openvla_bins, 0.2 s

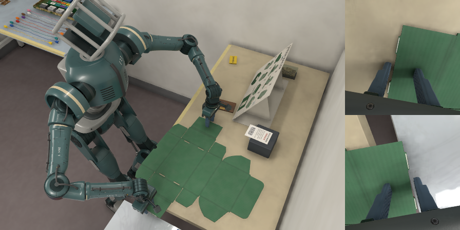R -105 400 1431, 10 57 82, -52 73 -44, 40. L 195 37 1718, -1 71 70, -55 58 -60, 40. Base. Camera 1361, -4 -64 -77

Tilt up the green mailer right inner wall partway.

130 125 131 128 128 128 92 125 129 125 129 128 128 94 128 128 128
